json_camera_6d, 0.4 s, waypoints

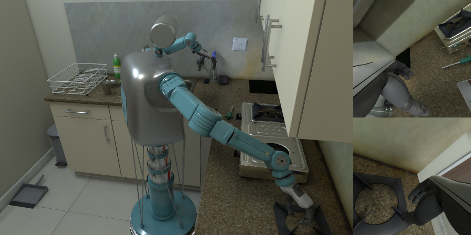R 428 349 988, 4 86 50, 63 37 -68, 33, tips 15 23 124, 21 71 125, 4 71 125. L 199 -326 1841, 4 86 50, -98 12 -13, 80, tips 15 1 125, 21 -94 125, 4 -94 125. Base. Camera 1762, -4 -87 -50
{"right": {"position": [0.428, 0.349, 0.988], "rotation": [0.777, -0.342, 0.528, 0.628, 0.372, -0.684], "gripper": 0.033, "thumb": [0.015, 0.023, 0.124], "index": [0.021, 0.071, 0.125], "middle": [0.004, 0.071, 0.125]}, "left": {"position": [0.199, -0.326, 1.841], "rotation": [0.168, 0.488, -0.857, -0.985, 0.119, -0.125], "gripper": 0.080, "thumb": [0.015, 0.001, 0.125], "index": [0.021, -0.094, 0.125], "middle": [0.004, -0.094, 0.125]}, "base": [0.000, 0.000, 0.000]}

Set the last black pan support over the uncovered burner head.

{"right": {"position": [0.428, 0.379, 0.996], "rotation": [0.787, -0.334, 0.519, 0.616, 0.373, -0.694], "gripper": 0.034, "thumb": [0.015, 0.024, 0.124], "index": [0.021, 0.070, 0.125], "middle": [0.004, 0.070, 0.125]}, "left": {"position": [0.199, -0.326, 1.841], "rotation": [0.168, 0.488, -0.856, -0.985, 0.118, -0.126], "gripper": 0.080, "thumb": [0.015, 0.000, 0.125], "index": [0.021, -0.093, 0.125], "middle": [0.004, -0.094, 0.125]}, "base": [0.000, 0.000, 0.000]}
